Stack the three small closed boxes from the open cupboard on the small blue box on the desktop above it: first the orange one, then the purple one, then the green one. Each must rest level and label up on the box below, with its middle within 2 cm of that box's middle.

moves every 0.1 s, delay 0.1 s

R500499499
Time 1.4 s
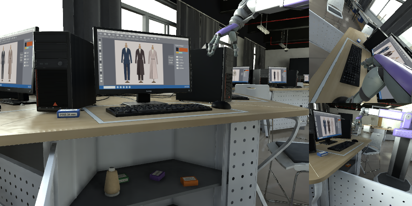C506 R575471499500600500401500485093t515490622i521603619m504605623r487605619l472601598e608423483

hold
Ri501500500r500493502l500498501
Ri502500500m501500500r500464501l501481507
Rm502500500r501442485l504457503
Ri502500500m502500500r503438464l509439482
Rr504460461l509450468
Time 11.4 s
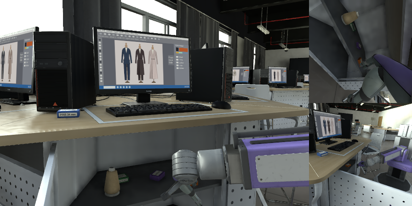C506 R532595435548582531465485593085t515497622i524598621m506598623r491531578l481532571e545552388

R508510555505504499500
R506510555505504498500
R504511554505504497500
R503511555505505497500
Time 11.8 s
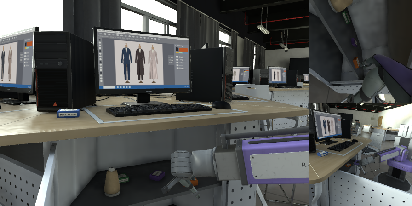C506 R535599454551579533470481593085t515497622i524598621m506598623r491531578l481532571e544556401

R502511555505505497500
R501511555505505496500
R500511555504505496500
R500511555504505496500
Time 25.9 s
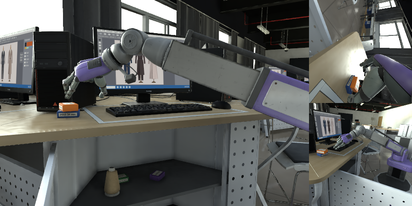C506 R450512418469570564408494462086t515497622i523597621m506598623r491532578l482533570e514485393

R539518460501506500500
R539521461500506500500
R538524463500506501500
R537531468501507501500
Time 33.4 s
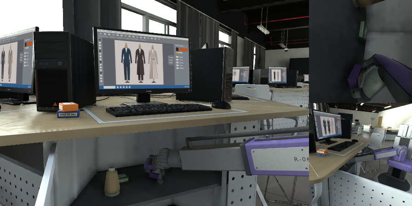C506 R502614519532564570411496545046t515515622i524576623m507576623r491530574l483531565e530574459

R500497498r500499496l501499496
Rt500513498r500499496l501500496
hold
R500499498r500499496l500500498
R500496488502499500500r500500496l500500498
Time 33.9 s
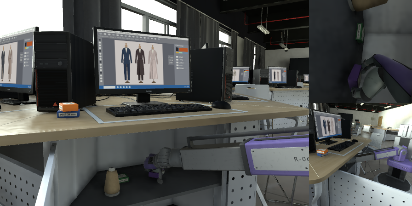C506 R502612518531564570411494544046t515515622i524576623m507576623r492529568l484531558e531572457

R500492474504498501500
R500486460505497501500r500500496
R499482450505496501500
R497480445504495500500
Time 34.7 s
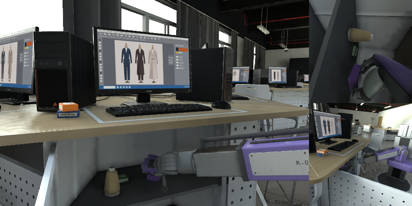C506 R500600485523558578407490535046t515515622i524576623m507576623r492528565l483531556e536566427

R495477447500495499500
R495477447499495499500
R494477447499495499500
R494477448500496499500
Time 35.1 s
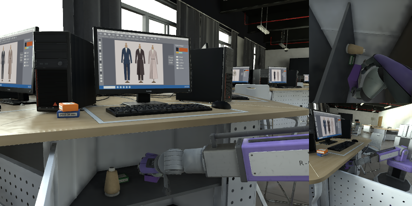C506 R498591463518558580404491528046t515515622i524576623m507576623r492528565l483531556e539558409

R494477448500496499500
R494476448499495499500
R494475448499495499500
R494473448500495499500t502514497r500501498
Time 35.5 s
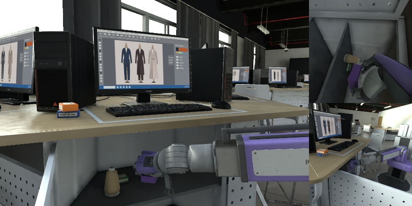C506 R495581439513558580403492521046t515515622i524576623m507576623r492528565l483531556e541548389

R494472449500495498500
R493469451500495499500
R492467453500495499500
R492464455500495499500
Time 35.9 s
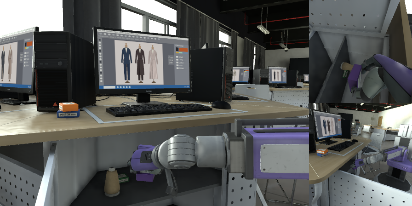C506 R493569419508557582401494514046t515515622i524576623m507576623r492529565l483531556e542538373

R492462457499495499500
R493459459499495499500
R493457462500494500500
R493454465500494500500
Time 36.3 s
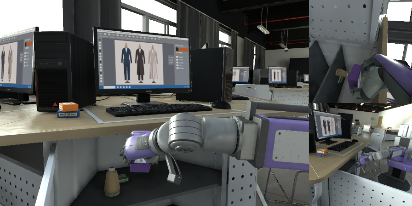C506 R490555404503558582400495508046t515515622i524576623m506576623r492529565l483531556e541528364

R491451469500493500500
R488449476500493501500
R485448484501493501500
R479449496501493501500
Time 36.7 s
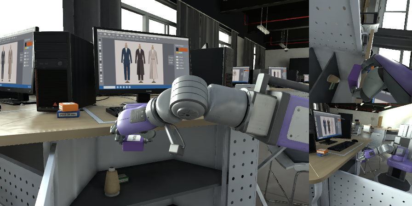C506 R485533391494558582400494497046t515515622i524576623m506576623r492529565l483531556e540509355

R474452507501492501500
R469459520501493501500
R466466529501493501500
R463473536501494501500
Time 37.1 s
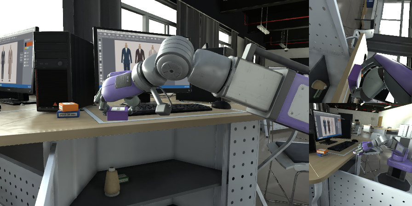C506 R472516397486557581401494487046t516515622i524576623m506576623r492529565l483531556e530495363

R463478539501494501500t500513497
R463481540501494501500
R464483541501494501500
R463484543501494501500
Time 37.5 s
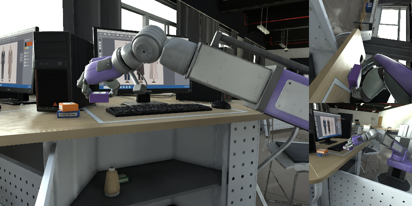C506 R457508413479556580402493479046t515515622i524576623m506576623r492529565l483531556e517487378

R463486542501494501500
R463488543500495501500
R463490543500495500500
R463493543501494501500
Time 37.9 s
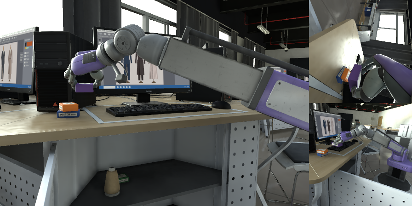C506 R443503428474556579404493473045t515515622i524576623m506575623r492529565l483531556e507483391

R464497542501493501500
R468504538501493501500
R474510531501494501500
R483516520501495501500
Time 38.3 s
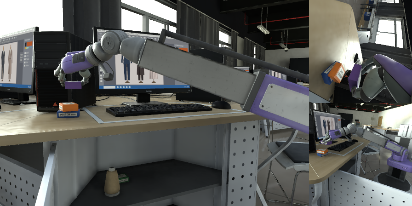C506 R427503445466554577407493464045t515515622i524576623m506574622r492529565l483531556e492483411

R492516512
R498511504500498500500t502513498i498489499m500498500
R500504501
hold
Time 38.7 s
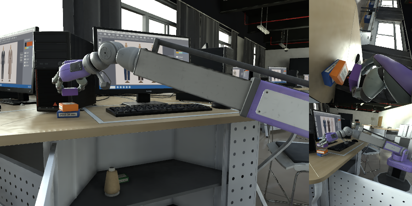C506 R425508448464554576408493461044t515516622i524577623m506572622r492529565l483531556e491487415

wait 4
R502498500
hold
hold
hold
R501507500501497501500
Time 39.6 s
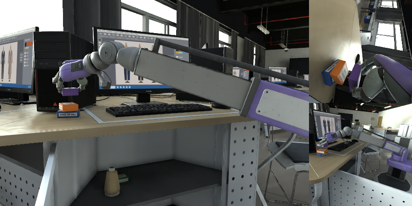C506 R425508448464554576408493461044t515516622i524577623m506572622r492529565l483531556e491487415

R501514500501495501500
R501516500501495501500
R501513500500496500500
R501508500
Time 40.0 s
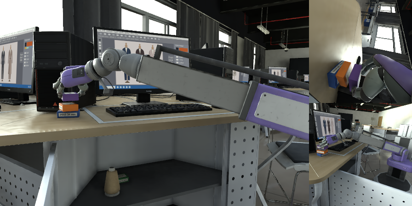C506 R425513448459553574411493456044t515516622i524577623m506572622r492529565l483531556e492491416

R501505500
R501502499500499500500
hold
hold
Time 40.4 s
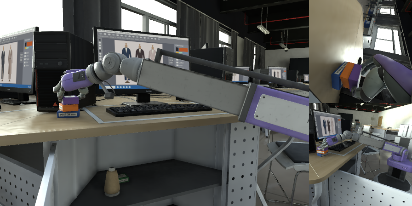C506 R425515448457553573412493454044t515516622i524577623m506572622r492529565l483531556e493494417

hold
Rt501507499i499494500m500499500r500500499
Rt501500500i501500500m500500499r500500499l500500499
Rt500499500i500501500m500501500r499500500l499500500
Rr499500500l500500501
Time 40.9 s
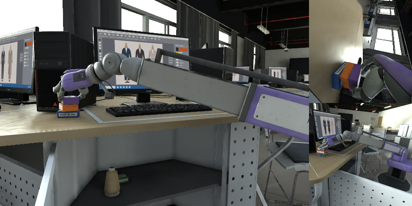C506 R425515448457553573412493454046t515514622i525578623m506573622r492529564l483531555e493494417

Rt499499500i499500500m500502501r500501500l500500501
Rt500499500i500501500m500502500r501500500
Rt500495500i500505500m500506500l501500501
Rt500493500i500508500m500514500r500500503l500500505
Rt500491500i499510500m500515501l500500509
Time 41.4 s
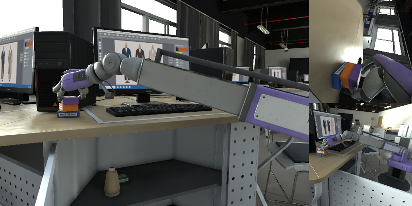C506 R425515448457553573412493454053t515511622i524582623m506577622r493529565l483531556e493494417

Rt500490500i499510499m500514501r499502510l500500506
Rt500490500i500510498m500511500l500501508
Rt500492500i500508498m500509500r499501507l500501506
Rt500496500r499501504l500502506
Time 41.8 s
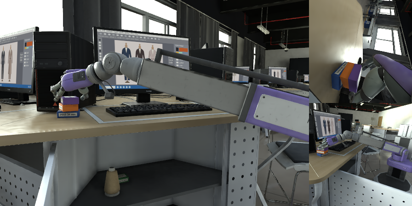C506 R425515448457553573412493454077t515501622i524593622m506593623r492530574l483531564e493494417

Rl500501502
R501491500l500501502
R501478500l500500502
R507469491497502500500
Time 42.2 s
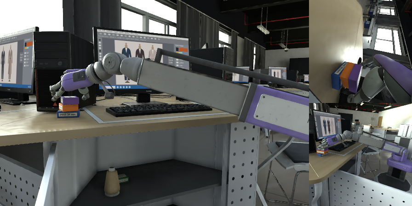C506 R425515448457553573412493454086t515497622i524597621m506598623r491531578l482532569e493493417

R516468478491504501500
R526477464488506501500
R531492457488507501500
R532504454489506501500
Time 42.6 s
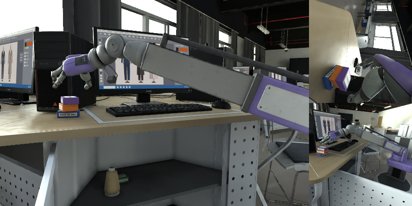C506 R432503438461561569409487460086t515497622i524597621m506598623r491532579l482532570e500482407

R533511454489505501500
R533514455490505501500
R532517456490505501500
R531519456490505501500
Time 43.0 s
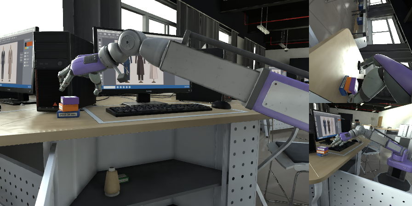C506 R444508421464569563407481468086t515497622i524597621m506598623r491532579l482532570e510484395

R531522456489505501500
R531525459489504501500
R530528462489504502500
R529534466488505502500
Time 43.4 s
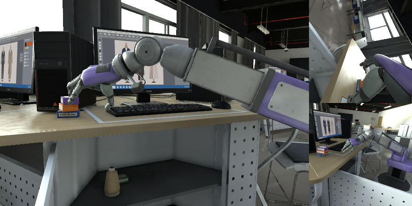C506 R458518401467578553406475479086t515497622i524597621m506598623r491532579l482532570e526494379

R527540471487505503500
R524546479487505503500
R520551488487506503500
R515554498486506503500
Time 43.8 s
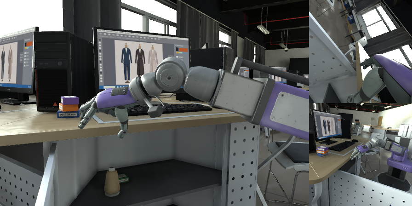C506 R468536390467585542406468491086t515497622i524597621m506598623r491532579l482532570e537510373

R512555506486506503500
R511555514486506504500
R510554520486507504500
R509550528485507504500
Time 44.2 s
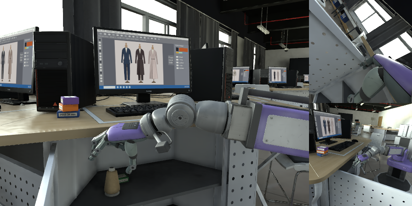C506 R473556392465589530407463504086t515497622i524597621m506598623r491532579l482532570e541523376

R508544535485506505500
R508539543486506505500
R509534549486506506500
R509529551487505506500
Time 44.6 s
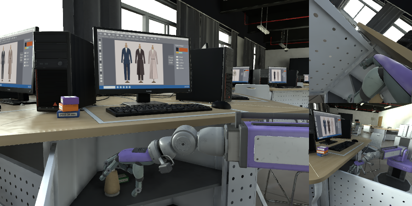C506 R476577407461591512411459522086t515497622i524598621m506598623r491532579l482532570e546542394

R509526553487505506500
R508524554488506506500
R508522555489506507500
R507520556489507507500
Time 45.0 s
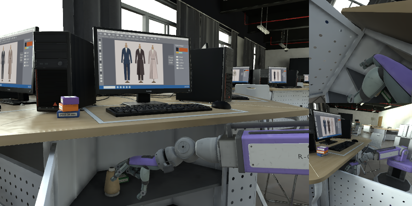C506 R479587428453588499417456536086t515497622i524598621m506598623r491532579l482532570e549553413

R505518556490508508500
R504517556491508508500
R503516556491508508500
R502515557491509507500
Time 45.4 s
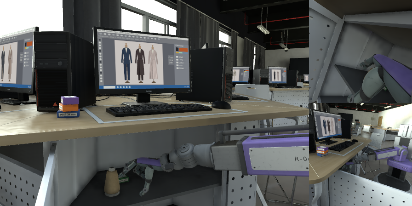C506 R480594448445583493425454548086t515497622i524598621m506598623r491532579l482532570e550560427

R501514557492509507500
R499514557492509507500
R497513557493509507500
R494511557493509507500
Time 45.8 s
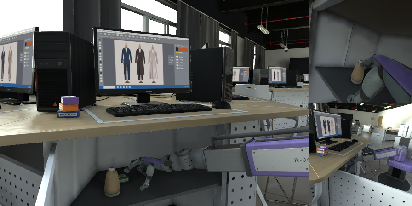C506 R480600471436576490436454562086t515497622i524598621m506598623r491532579l482532570e550569445

R491510556493508506500
R489509556493508505500
R486509555493507504500
R486508552494507503500
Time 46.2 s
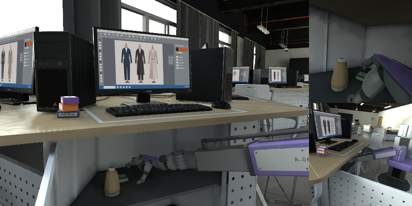C506 R476605497428568490449457574086t515497622i524598621m506598623r491532579l482532570e543578469

R487507545495505502500
R490505534496504501500
R492504525497503501500
R495502515
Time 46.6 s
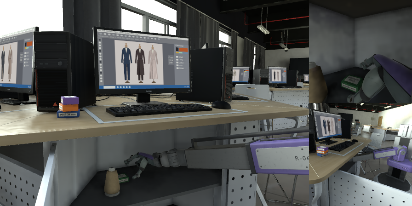C506 R471608513426566489454461580086t515497622i524598621m506598623r491532579l482532570e539580480

R498500507499501500500
R500499501500501500500
R500499499
hold
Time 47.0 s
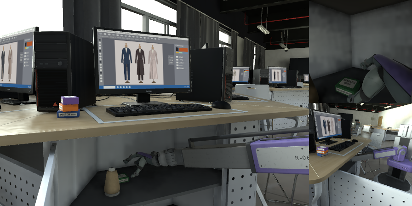C506 R470608517425565490456462582086t515497622i524598621m506598623r491532579l482532570e537581483

R499500499499500499500t500501500i500498501m500499500
R496506499495500497500t500504500i500495501m500496500
R492513499491500495500
R489517500488501494500t500504500i500496501m500496500
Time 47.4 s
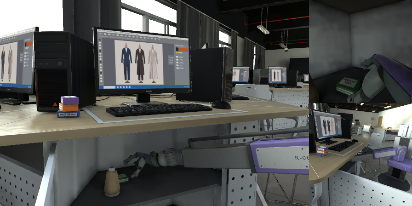C506 R469610517427567487455467583081t515498622i524594622m506596623r491532579l482532570e535582484

R489516500488501493500t500504500i500497501m500496500
R491513499490501494500t500504500i500494501m500496500
R493510499492501495500t500504500i500494501m500496500
R495506500494500497500t500504500i500495500m500495500
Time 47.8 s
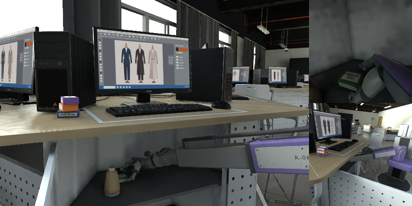C506 R465617516432570477454484588072t515503622i524589623m506591623r491532579l482532570e529582487

R497503500496500498500i500496500
R499501500t500503500m500495500
Rt500503500i500496500m500495500
Rt500504500i500495500m500495500
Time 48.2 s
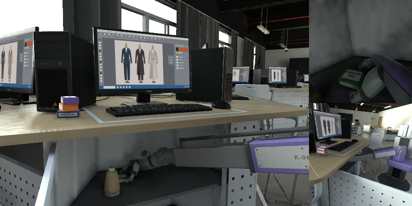C506 R464619516434570474454490588064t515507622i524584623m506587623r491532579l482532570e528582488

Rt500504500m500495500
Rt500504500i500496500m500495500
Rt500504500i500495500m500495500
Rt500504500m501494500
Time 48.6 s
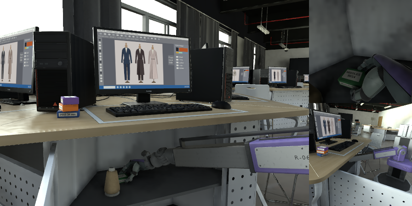C506 R464619516434570474454489588053t515512622i524579623m506580623r491532579l482532570e528582488

Rt500501500i501500500m501494500
Rt500499500i500501500m500494500
Rt500504499i500498500m500498499
Rt500511499i499495500m500497499r501499496l501500498
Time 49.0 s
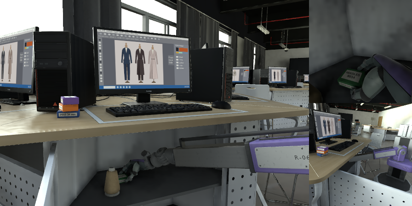C506 R464619516434570474454489588050t515512622i524578623m507576624r491532579l482532570e528582488

Rt501517497i499492499m500495498l501499496
Rm500493498l502499496
Rt501515497i499491499m499491498r500499496l502499496
Rr500499496l501500496
R501496500r500499496l501499496
